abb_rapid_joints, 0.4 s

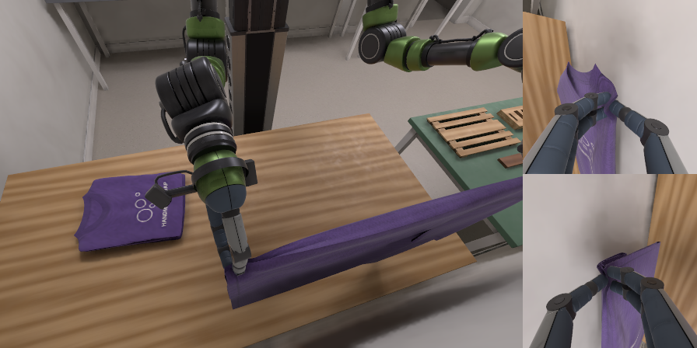R joints 11 32 90 22 -43 158, 819 -312 1322, 67 0 -74, -74 -11 -66, 0, tips 0 -11 145, 12 5 146, -12 6 146. L joints 10 33 90 21 -43 158, 822 312 1322, 67 0 -74, 74 -11 66, 0, tips 0 7 144, 12 -7 146, -12 -7 146. Torso joints 844. Base. Camera 892 -325 1663, -49 22 -84, 29 95 8
T_ROB_R: MoveAbsJ [10.6,32.4,90.5,21.6,-43.2,157.8], vmax, fine, tool0;
T_ROB_R: g_MoveTo 0.0;
T_ROB_R: Set_thumb [0.0,-11.1,144.6];
T_ROB_R: Set_index [11.5,4.6,145.8];
T_ROB_R: Set_middle [-11.5,6.1,145.9];
T_ROB_L: MoveAbsJ [10.4,32.7,89.8,21.4,-42.8,157.7], vmax, fine, tool0;
T_ROB_L: g_MoveTo 0.0;
T_ROB_L: Set_thumb [0.0,6.7,144.5];
T_ROB_L: Set_index [11.5,-6.6,146.4];
T_ROB_L: Set_middle [-11.5,-7.0,146.2];
Set_torso [843.7];
Set_base [0.0,0.0,0.0];

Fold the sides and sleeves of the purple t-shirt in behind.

T_ROB_R: MoveAbsJ [11.2,27.4,95.7,21.4,-45.7,158.1], vmax, fine, tool0;
T_ROB_R: Set_thumb [0.0,19.1,125.7];
T_ROB_R: Set_index [11.5,-18.1,132.3];
T_ROB_R: Set_middle [-11.5,-18.1,132.2];
T_ROB_L: MoveAbsJ [11.0,27.8,95.0,21.0,-45.6,158.2], vmax, fine, tool0;
T_ROB_L: g_MoveTo 0.3;
T_ROB_L: Set_thumb [0.0,-22.6,125.7];
T_ROB_L: Set_index [11.5,18.4,132.3];
T_ROB_L: Set_middle [-11.5,17.1,132.9];
